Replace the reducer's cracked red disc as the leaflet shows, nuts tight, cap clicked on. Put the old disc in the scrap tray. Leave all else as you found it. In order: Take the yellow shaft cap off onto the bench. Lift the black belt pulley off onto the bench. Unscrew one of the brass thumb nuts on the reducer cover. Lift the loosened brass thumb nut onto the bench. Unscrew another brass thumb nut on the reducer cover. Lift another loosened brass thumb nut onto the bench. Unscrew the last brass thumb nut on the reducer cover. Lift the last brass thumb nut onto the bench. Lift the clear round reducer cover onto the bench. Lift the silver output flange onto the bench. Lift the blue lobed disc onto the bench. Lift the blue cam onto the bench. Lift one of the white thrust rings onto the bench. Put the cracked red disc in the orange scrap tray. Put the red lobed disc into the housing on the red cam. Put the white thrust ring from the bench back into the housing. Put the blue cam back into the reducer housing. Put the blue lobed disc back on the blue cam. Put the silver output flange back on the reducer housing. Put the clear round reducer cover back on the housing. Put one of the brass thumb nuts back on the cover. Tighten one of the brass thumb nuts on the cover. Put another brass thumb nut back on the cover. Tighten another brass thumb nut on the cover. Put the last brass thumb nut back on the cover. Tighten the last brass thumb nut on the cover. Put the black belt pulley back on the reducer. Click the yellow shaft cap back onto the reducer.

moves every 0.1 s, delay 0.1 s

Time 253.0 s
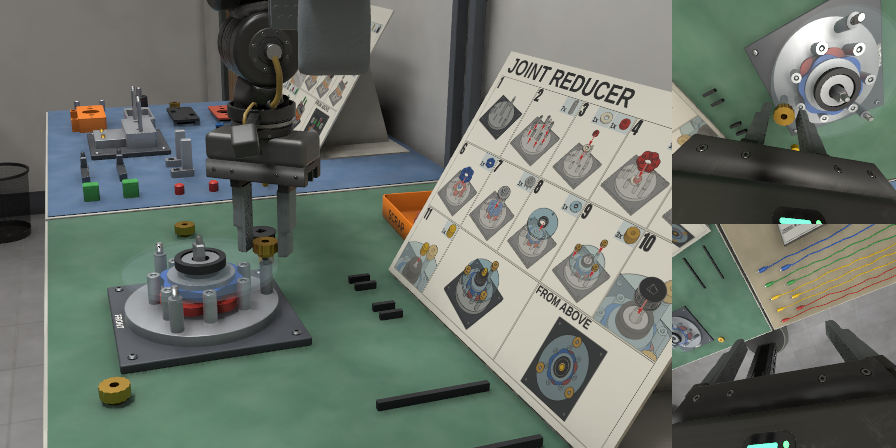C521 R497512325500600500515500401110e444443293 L480584453500600500402500522035e447491499

L499500500500442500500e500497499
L500499500500442500500
L500500500500441500500e500498500
L500500500499442500500e500498499
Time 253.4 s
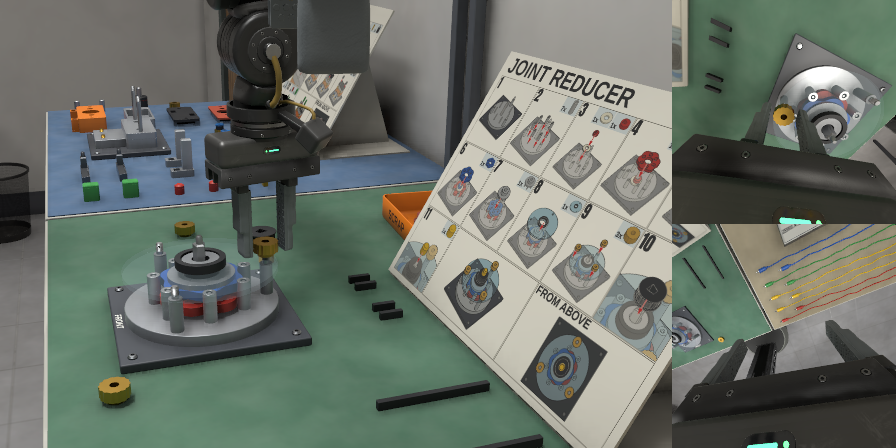C521 R497512325500600500515500401110e444443293 L480584453500600500418500442035e447491499

L500499500499442500500
L499500501500446500464
L499500500500465500500
L500500500500486500500
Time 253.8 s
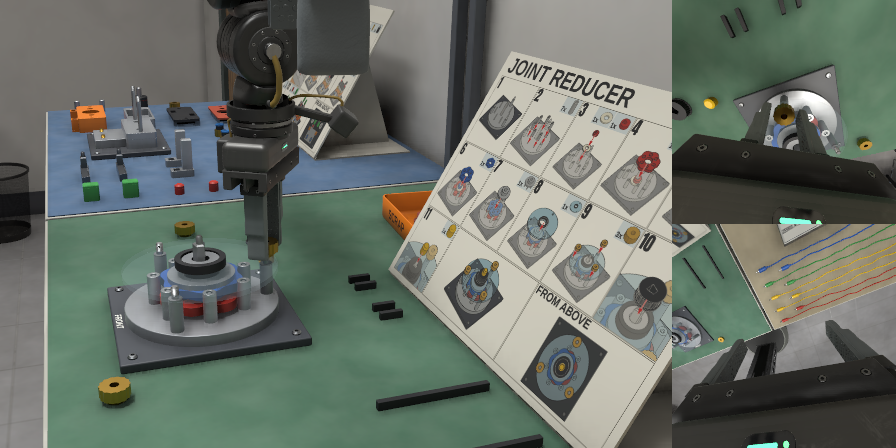C521 R497512325500600500515500401110e444443293 L480584453500600500483500401035e447493500

hold
hold
hold
L500500500500504500500
L500500500500524500500e500494498
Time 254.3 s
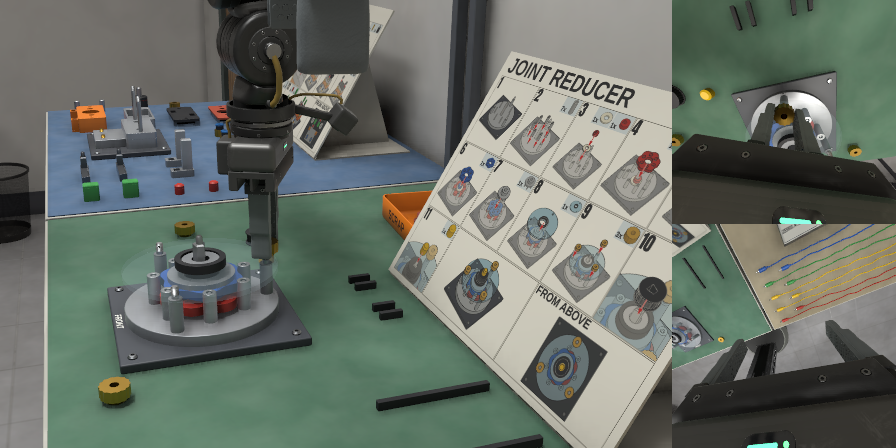C521 R497512325500600500515500401110e444443293 L480584453500600500488500401026e447494500

L500500500500545500500
L500500500500556500500e500490496
L500500500500557500500
L500500500500558500500e500488495
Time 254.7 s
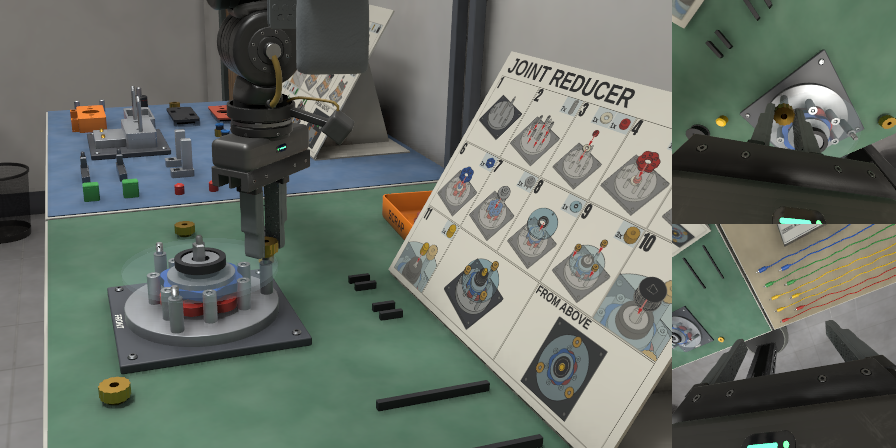C521 R497512325500600500515500401110e444443293 L480584453500600500439500420026e447491499

L500500500501558500500
L500500500501558500500
L500500500500558500500e500489494
L500500500500558500500
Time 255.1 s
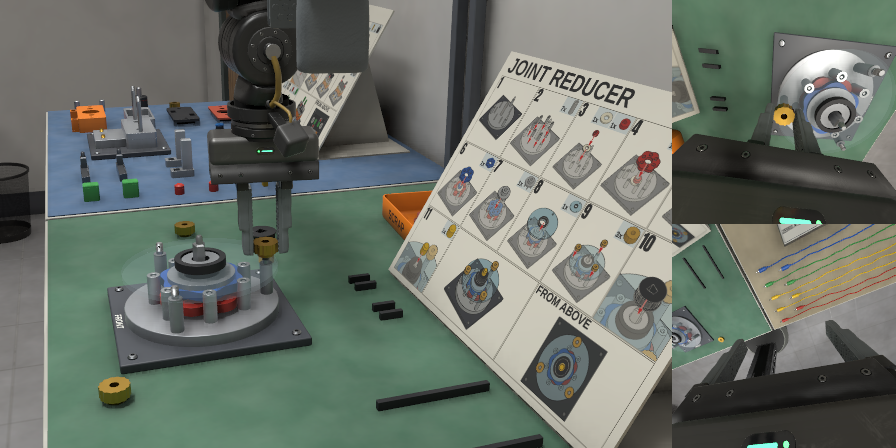C521 R497512325500600500515500401110e444443293 L480584453500600500400500491026e447486497

L500500500500558500500
L500500500500558500500
L500500500500558499500
L500500500500559499500e500496497
